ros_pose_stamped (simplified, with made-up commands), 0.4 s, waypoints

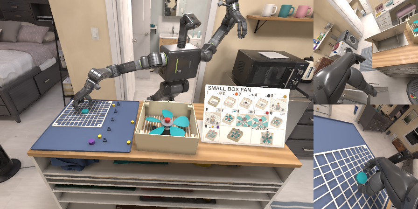R 167 -742 38, -1 0 -100, 11 -99 0, 53, tips 15 13 124, 24 81 125, 7 80 126, -10 40 66, -21 39 59. L 261 238 442, 0 0 -100, -100 0 0, 96, tips 15 12 123, 21 -106 124, 4 -106 125, -13 -107 122, -28 -104 102. Base. Camera 1130 -682 640, -76 34 -55, 39 92 3
right_pose: {position: {x: 0.1667, y: -0.7421, z: 0.0385}, orientation: {x: -0.999, y: -0.054, z: 0.003, w: 0.000}}
right_gripper: {position: 0.0526}
right_thumb: {thumb_x: 0.0153, thumb_y: 0.0129, thumb_z: 0.1243}
right_index: {index_x: 0.0238, index_y: 0.0805, index_z: 0.1253}
right_middle: {middle_x: 0.0067, middle_y: 0.0803, middle_z: 0.1256}
right_ring: {ring_x: -0.0103, ring_y: 0.0404, ring_z: 0.0658}
right_little: {little_x: -0.0211, little_y: 0.0394, little_z: 0.0593}
left_pose: {position: {x: 0.2614, y: 0.2383, z: 0.4421}, orientation: {x: 0.707, y: -0.708, z: -0.001, w: 0.000}}
left_gripper: {position: 0.0960}
left_thumb: {thumb_x: 0.0150, thumb_y: 0.0120, thumb_z: 0.1231}
left_index: {index_x: 0.0211, index_y: -0.1057, index_z: 0.1242}
left_middle: {middle_x: 0.0040, middle_y: -0.1062, middle_z: 0.1253}
left_ring: {ring_x: -0.0126, ring_y: -0.1069, ring_z: 0.1215}
left_little: {little_x: -0.0281, little_y: -0.1044, little_z: 0.1022}
base: {forward: 0.0000, left: 0.0000, turn_left: 0.000}

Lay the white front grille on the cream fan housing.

right_pose: {position: {x: 0.1665, y: -0.7427, z: 0.0237}, orientation: {x: -0.999, y: -0.054, z: 0.003, w: 0.000}}
right_gripper: {position: 0.0525}
right_thumb: {thumb_x: 0.0154, thumb_y: 0.0123, thumb_z: 0.1239}
right_index: {index_x: 0.0236, index_y: 0.0806, index_z: 0.1254}
right_middle: {middle_x: 0.0067, middle_y: 0.0811, middle_z: 0.1253}
right_ring: {ring_x: -0.0103, ring_y: 0.0404, ring_z: 0.0659}
right_little: {little_x: -0.0214, little_y: 0.0394, little_z: 0.0586}
left_pose: {position: {x: 0.2618, y: 0.2379, z: 0.4422}, orientation: {x: 0.707, y: -0.707, z: 0.000, w: 0.001}}
base: {forward: -0.0001, left: -0.0001, turn_left: 0.000}
